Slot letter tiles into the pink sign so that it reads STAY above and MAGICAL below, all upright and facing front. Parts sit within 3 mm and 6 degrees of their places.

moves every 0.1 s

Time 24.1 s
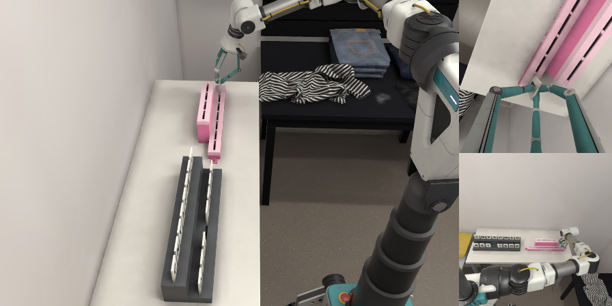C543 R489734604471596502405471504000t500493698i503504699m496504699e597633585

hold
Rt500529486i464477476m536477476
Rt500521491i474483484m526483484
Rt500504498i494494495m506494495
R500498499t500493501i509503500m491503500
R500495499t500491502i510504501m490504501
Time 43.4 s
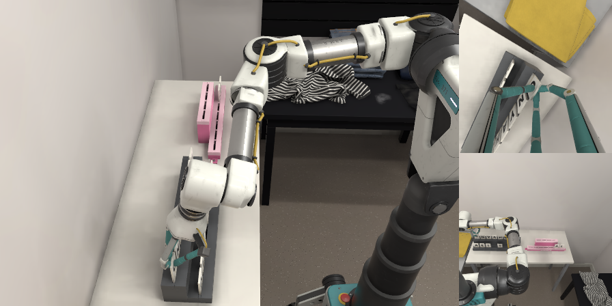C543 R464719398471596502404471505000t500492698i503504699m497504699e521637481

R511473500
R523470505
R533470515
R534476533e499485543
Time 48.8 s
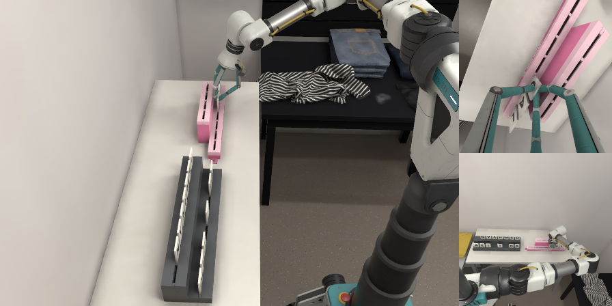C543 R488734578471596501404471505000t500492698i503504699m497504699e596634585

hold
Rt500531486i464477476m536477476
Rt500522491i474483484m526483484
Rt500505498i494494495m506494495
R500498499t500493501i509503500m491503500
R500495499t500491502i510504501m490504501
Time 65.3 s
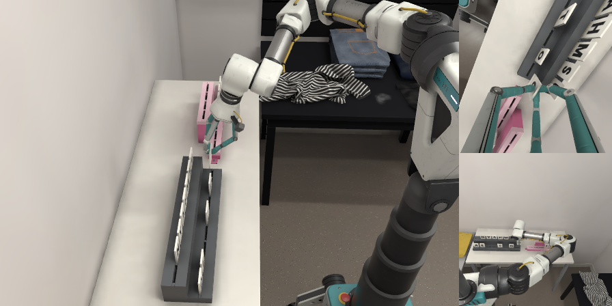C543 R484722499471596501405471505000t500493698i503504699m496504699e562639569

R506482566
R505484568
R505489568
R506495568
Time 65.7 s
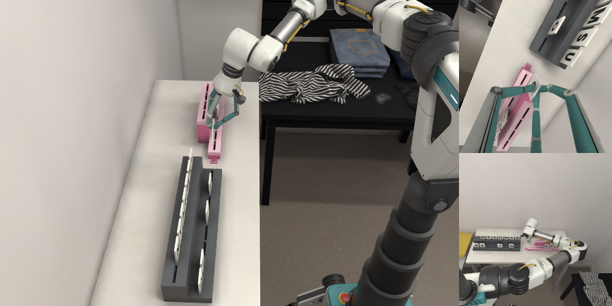C543 R485718519471596501404471505000t500493698i503504699m496504699e578635579

R506502567501500500500
R506509565
R505515556
R504519544
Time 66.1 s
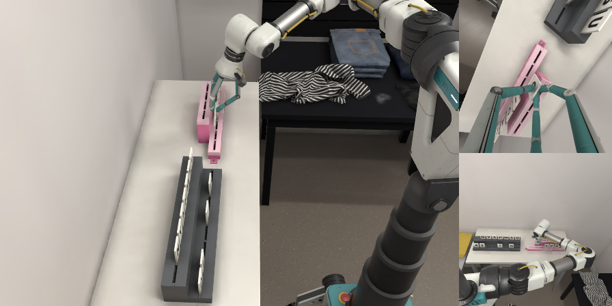C543 R487719542471596501404471504000t500493698i503504699m496504699e590633583

R503520528
R502520513
R502516503
R501511499
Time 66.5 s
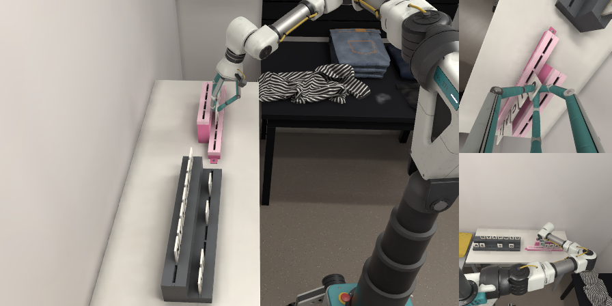C543 R487727552471596501404471504000t500493698i503504699m496504699e592634584

R501506499
hold
hold
hold
R502499498
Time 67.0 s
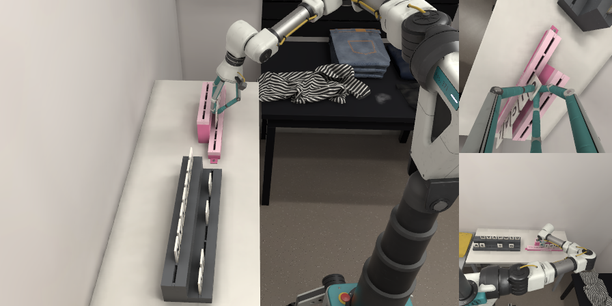C543 R487729552471596501404471504000t500493698i503504699m496504699e591635583

R502501498
R502504498500500499500
R502507498
R501509499e495499499
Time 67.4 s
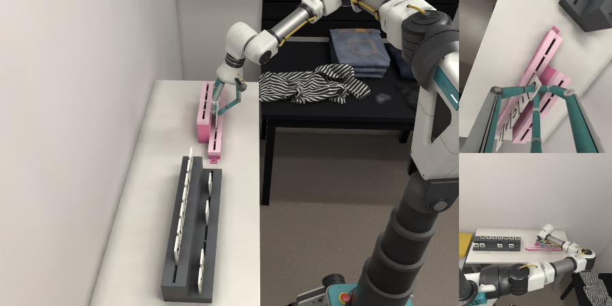C543 R488731552472596501404472504000t500493698i503504699m496504699e591635583

R500510499
R498509500
R498508499
R498505499
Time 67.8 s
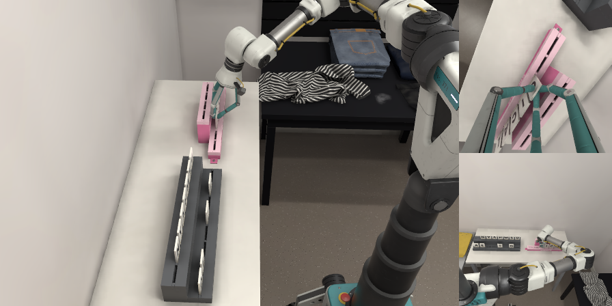C543 R487734552472596501404472504000t500493698i503504699m496504699e589635583

hold
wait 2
Rt500528487i467478479m533479479
R501501499t500514494i484488490m517488490
R501500499t500497500i503499498m497499498
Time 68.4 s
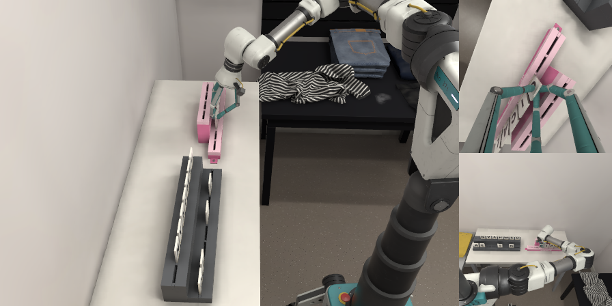C543 R487734552472596501404472504000t500492698i503505699m496505699e589635583

R500499499t500491501i511504500m490504500
R500495499t500491502
R500490499t500492502i509503502m491503502
R500483499t500498500m495503501
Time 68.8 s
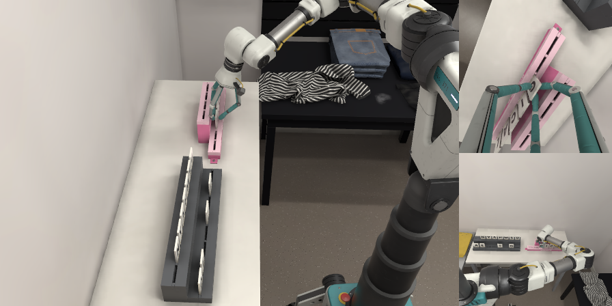C543 R487734552472596501404472504019t500482700i514507699m487507699e589635583

R501477498t500501500i503502501m496503501
R501470498
R501464495t500501500i500501500
R498461482i499500500m500501501
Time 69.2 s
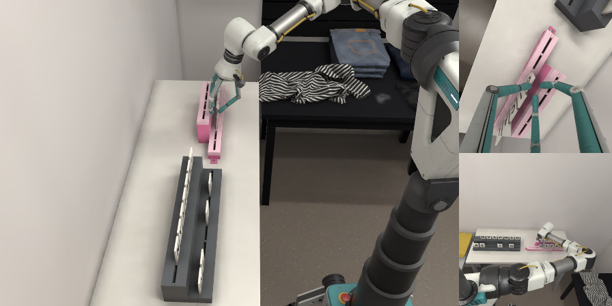C543 R486725552471596501404471505023t500483700i516509700m483509700e591633583

R495464464i498500500m502499500
R491471445
R488479435
R488485430e460500485
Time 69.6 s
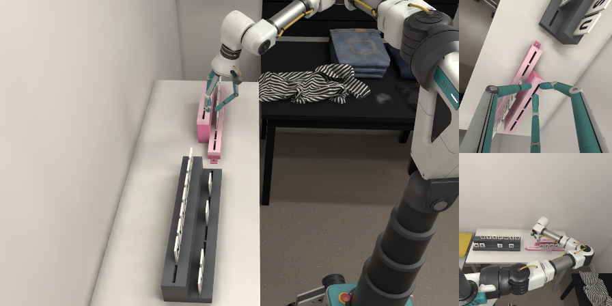C543 R484715537472596501404472504021t500483700i514509700m485509700e584633581

R488487429500500501500
R489488429
R489489429
R488489429e454502472
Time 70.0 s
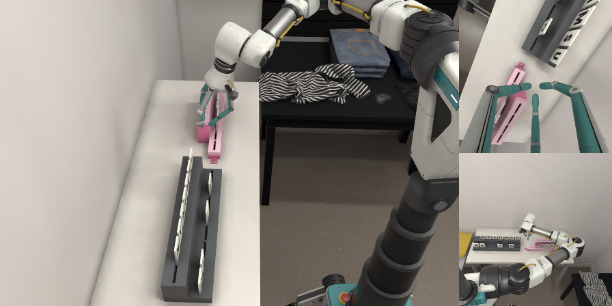C543 R480711513471596502404471504021t500483700i514509700m485509700e568634574

R488490429e454500469
R488491429e453500464
R489492429e455499462
R488492429
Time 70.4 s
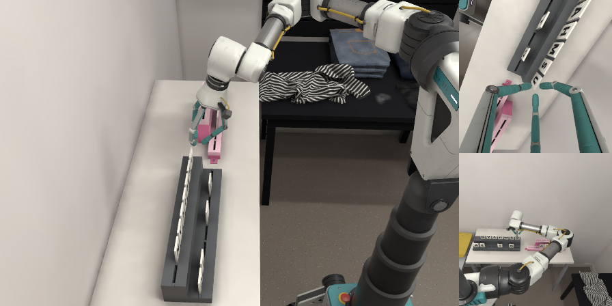C543 R475708490471596502404471504021t500483700i514509700m485509700e551634561

R488493428
R488494429
R489495428
R489497429e466500447
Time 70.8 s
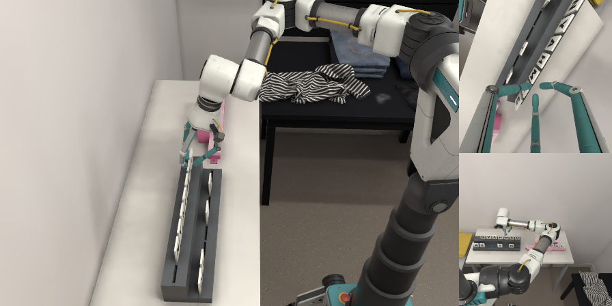C543 R471706466471596502404471504021t500483700i514509700m485509700e537634544

R489500429
R489508435
R491519444
R495530464
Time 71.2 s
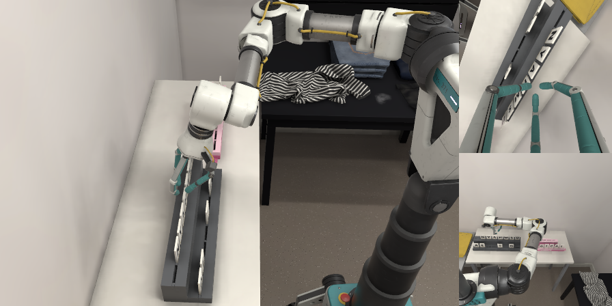C543 R467709443471596502404471505021t500483700i514509700m485509700e527635525

R499537482
R501533495e501518496
R501526500e503513502
R501516500e502506502
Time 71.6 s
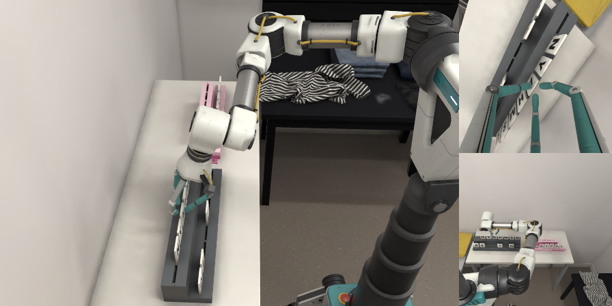C543 R466720439471596501404471504021t500483700i514509700m485509700e526642521

R501510499
R501505499500500501500
hold
hold
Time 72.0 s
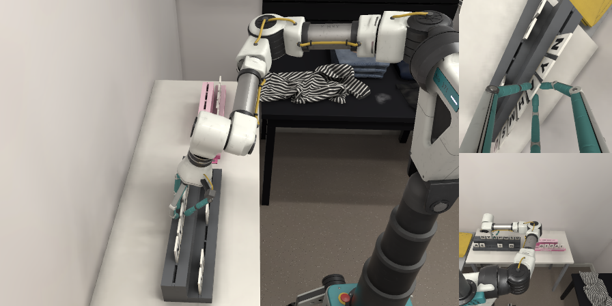C543 R466723439471596501405471504021t500483700i514509700m485509700e526643521

hold
Rt500503500i497498500m503498500
Rt500505500i495497500m505497500
Rt500505500i495497500m505497500
Rt500505500i495497500m505497500
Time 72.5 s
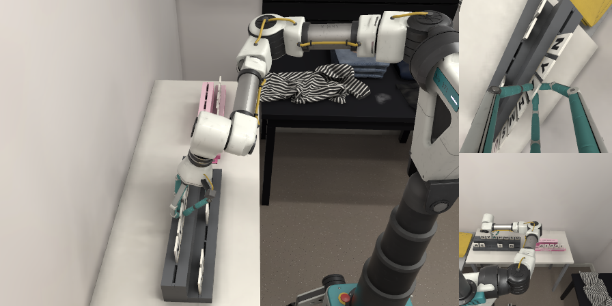C543 R466723439470595501405470504011t500488700i510506700m489506700e526643521

Rt500505500i495497500m505497500
Rt500501500i495497500m505497500
Rt500500499i495496499m506496499
Rt500508497i492494496m508495496
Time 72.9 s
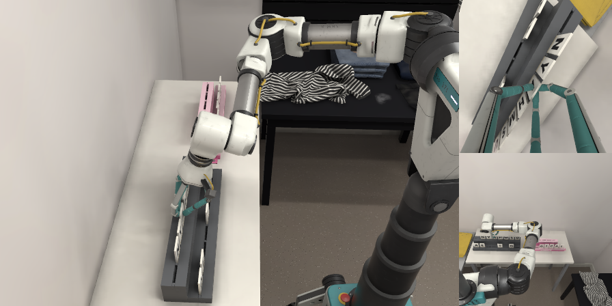C543 R466723439470595501405470504005t500488700i506504700m494504700e526643521

Rt500521492i478487488m522487488
Rt500532486i465479478m534480478
R501498499t500534484i462477475m538477475
R501494499m537477476
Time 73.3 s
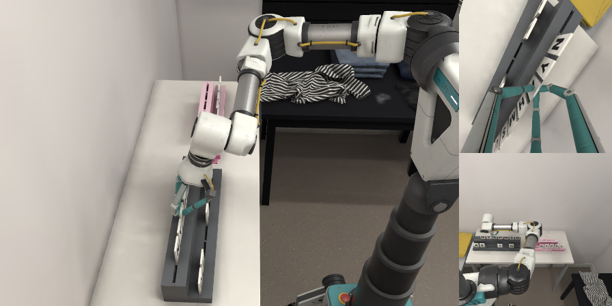C543 R466723439470596501405470504000t500492698i503504699m496504699e526643521

R500490499
R500486499
R501482499
R501476499
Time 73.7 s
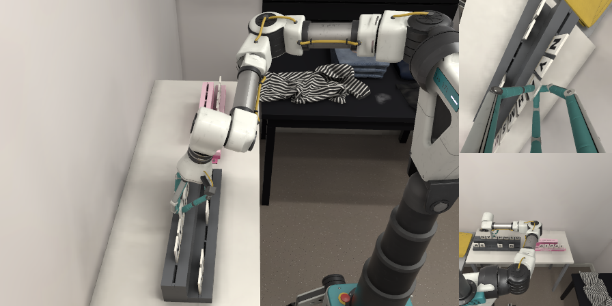C543 R466720439470596501405470504000t500493698i503504699m496504699e526641521

R501469500
R502458500
R503449504e500474506
R505448518e506473520
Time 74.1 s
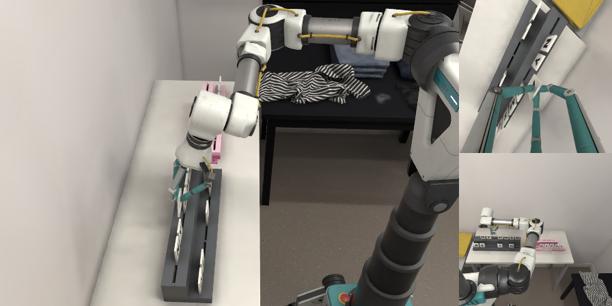C543 R466707439470595501405470504000t500493698i503504699m496504699e526635522

R509456537e513475535
R513472554
R515486564
R516496567
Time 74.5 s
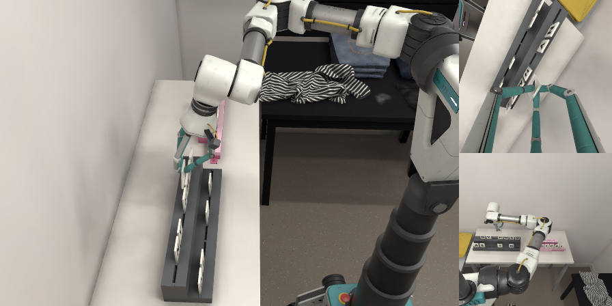C543 R469696455470595501405470504000t500493698i503504699m496504699e532629536

R516503567
R516507566e540503553
R516509565e541502548
R515511565
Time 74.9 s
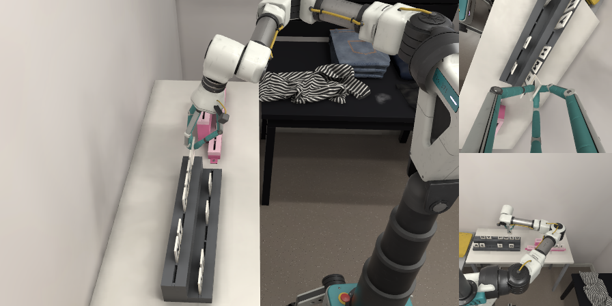C543 R474698478470595501405470504000t500493698i503504699m496504699e545630555

R515513565
R516517565
R515517565501500499500
R515518564
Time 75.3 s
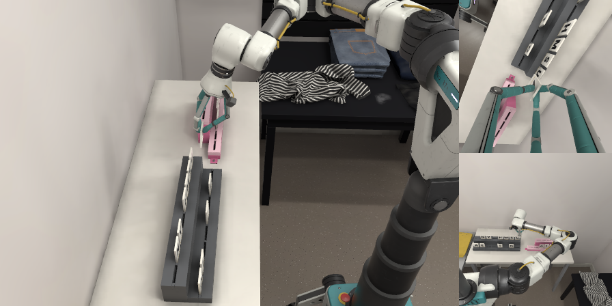C543 R479704500470595501405470504000t500493698i503504699m496504699e560632569

R515519563
R515521563
R515522562
R514525560
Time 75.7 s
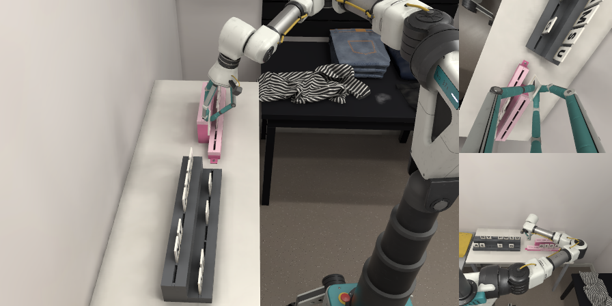C543 R483711522471596501404471504000t500493698i503504699m496504699e576633578

R513527555
R510531541
R507532525
R504529511
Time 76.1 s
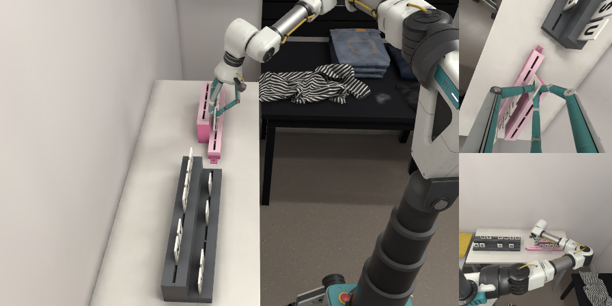C543 R487721538471596501404471504000t500493698i503504699m496504699e586634582

R502522503
R502515499
R501509498
hold
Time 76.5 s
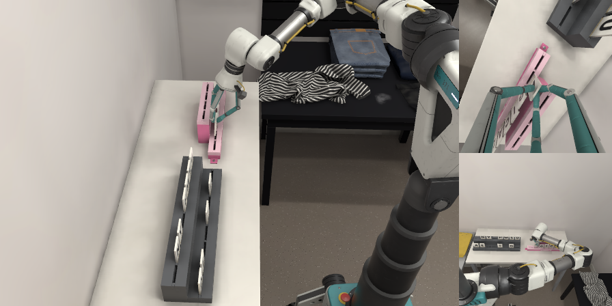C543 R487728539471596502404471504000t500493698i503504699m496504699e586636582

hold
hold
hold
R502499499499500501500
R502501499
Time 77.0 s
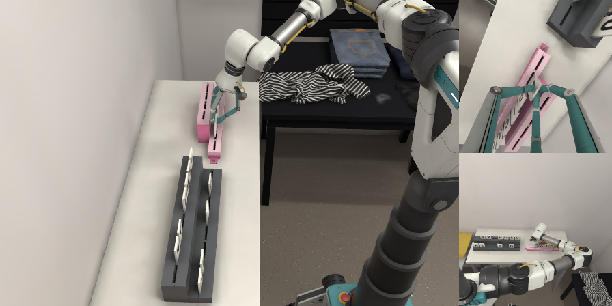C543 R487729539471596501405471504000t500493698i503504699m496504699e586636581

R502505499
R502508498500500500500
R500510499
R499510499
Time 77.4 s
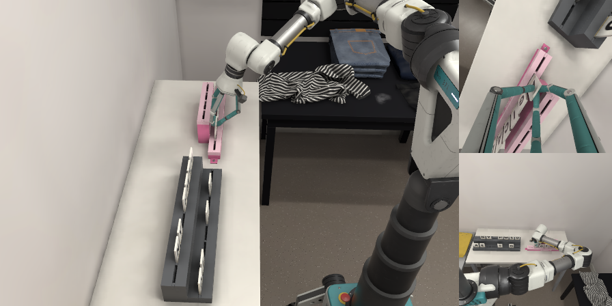C543 R487732539471596501405471504000t500493698i503504699m496504699e586637581

R498509499e496501499
R498508499e496500499
Re496499499
hold
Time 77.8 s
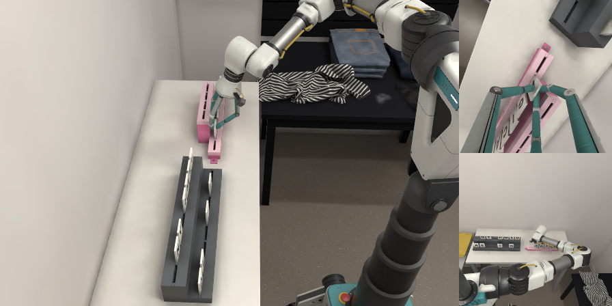C543 R486734539471596501404471504000t500493698i503504699m496504699e584637581

hold
hold
R500500499
hold
Rt500528487i467479479m533479479
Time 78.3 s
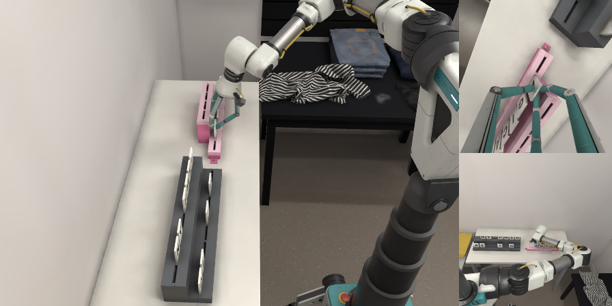C543 R486734539471596501404471505000t500493698i503504699m496504699e584637581

Rt500514494i483488490m517488490
Rt500497500i503499498m497499498
Rt500491502i511504501m490504501
R500497499t500491502
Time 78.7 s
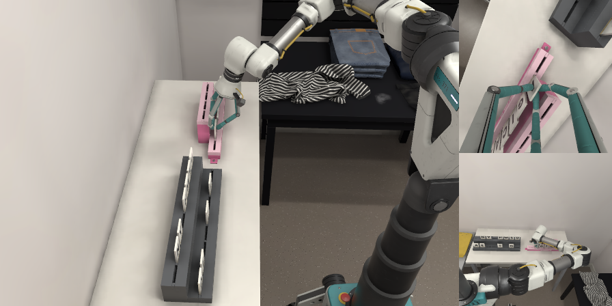C543 R486735539471596501404471505011t500486699i510506699m491505698e584637581

R501493499t500493502i509503502m491504502
R500487499t500498500i503501500m493504501
R501481499t500501500
R500473498i499500500m497503501
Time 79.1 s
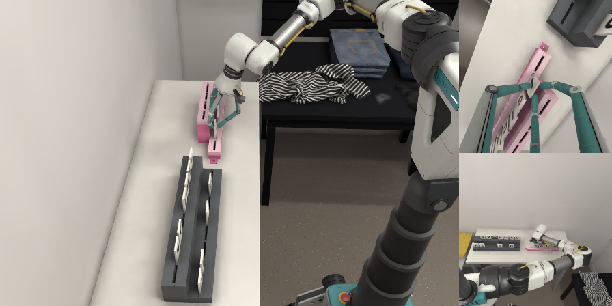C543 R486731539470596501405470505023t500483700i515508699m483508700e584636581

R500467497
R498463487m500502501
R494463470m502500500
R489465453m503499499
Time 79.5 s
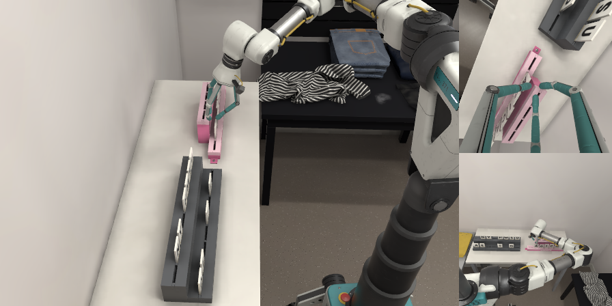C543 R485719534470595501405470505022t500483700i514508700m484510700e584634581

R486468442
R485471437e458496481
R485475435m501499500
R484479434
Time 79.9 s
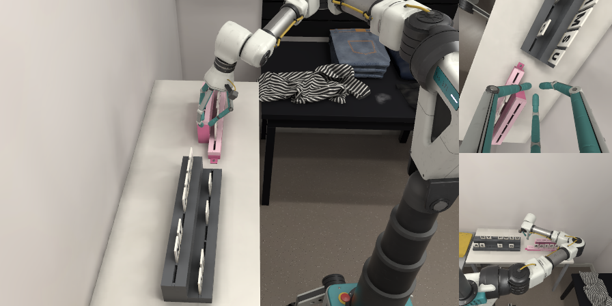C543 R479710513471596501405470505020t500483700i514508700m486509699e570633575

R484484433
R484489432
R484492432e454500463
R484495431e454500458
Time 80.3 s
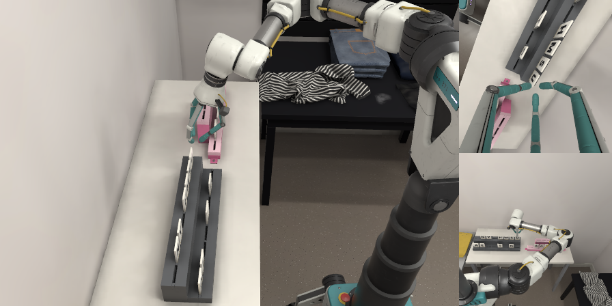C543 R473706490471596501404471505020t500483700i514508700m486508700e553634563

R484498431e456500455
R485505436
R488516444
R492528460
